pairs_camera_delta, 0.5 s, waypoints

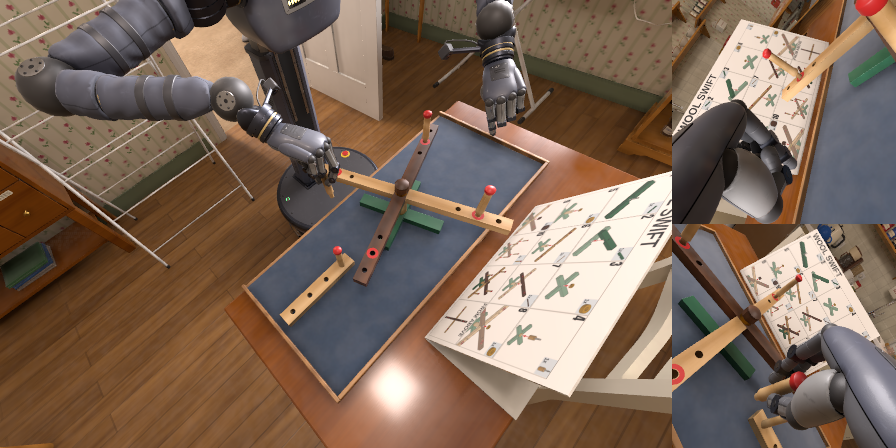R -23 -96 619, 31 68 66, 91 0 -42, 7, tips 15 33 125, 23 56 126, 6 55 126, -10 43 56, -22 42 51. L 359 -214 681, 32 75 58, 25 -66 71, 0, tips 21 -44 80, 18 -48 124, 6 -44 75, -10 -40 67, -22 -39 60. Base. Camera 659, -14 -51 -85

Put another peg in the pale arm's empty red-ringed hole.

R: position x=+13 y=-67 z=+42 rotation rx=+5.9 ry=-21.3 rz=-17.1 grip=-7 thumb thumb_x=+0 thumb_y=+9 thumb_z=-2 index index_x=-1 index_y=-5 index_z=-2 middle middle_x=+0 middle_y=-5 middle_z=-2 ring ring_x=+0 ring_y=+0 ring_z=+0 little little_x=+0 little_y=+0 little_z=+0 | L: position x=+0 y=+0 z=+0 thumb thumb_x=+0 thumb_y=+0 thumb_z=+0 index index_x=-1 index_y=+0 index_z=+0 middle middle_x=+0 middle_y=+1 middle_z=+0 ring ring_x=+0 ring_y=+0 ring_z=+0 little little_x=+0 little_y=+0 little_z=+0 | base forward=+0 left=+0 turn_left=+0.0
